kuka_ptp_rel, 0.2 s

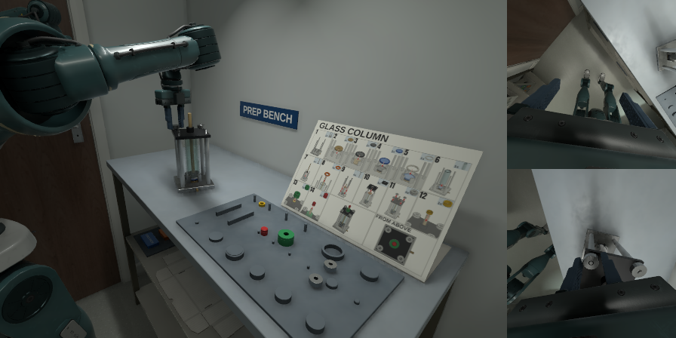R joints 106 35 -107 85 -76 84 165, 523 -183 219, 0 0 -100, 89 -46 0, 35. L joints 109 39 -82 108 -70 104 -107, 393 137 338, 0 0 -100, 0 -100 0, 110. Torso joints 489. Base. Camera -299 -676 412, 91 22 -36, 25 -97 3

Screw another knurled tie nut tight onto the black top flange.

R: PTP_REL {A1 -0.66, A2 -0.02, A3 0.81, A4 -0.03, A5 -0.55, A6 0.32, A7 -9.72}
L: PTP_REL {A1 -0.02, A2 0.00, A3 -0.01, A4 -0.04, A5 -0.02, A6 0.00, A7 -0.05}
